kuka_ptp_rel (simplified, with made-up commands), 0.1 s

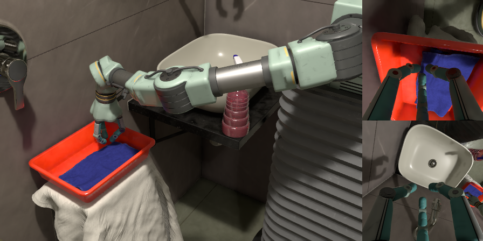R joints 123 19 -108 50 -111 133 70, 591 -199 1166, 0 0 -100, 0 100 0, 30, tips 0 -23 147, 20 12 147, -20 12 147. L joints 69 32 -71 45 97 -90 76, 655 366 739, 13 0 -99, -78 -62 -10, 13, tips 0 16 146, 12 -6 146, -11 -7 146. Torso joints 306. Camera -185 1056 1482, 52 -66 -54, -79 -61 -1

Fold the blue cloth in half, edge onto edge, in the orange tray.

R: GRIP(30.4)
L: PTP_REL {A1 0.21, A2 0.55, A3 0.30, A4 -0.56, A5 0.65, A6 -0.73, A7 1.01}
L: GRIP(33.0)
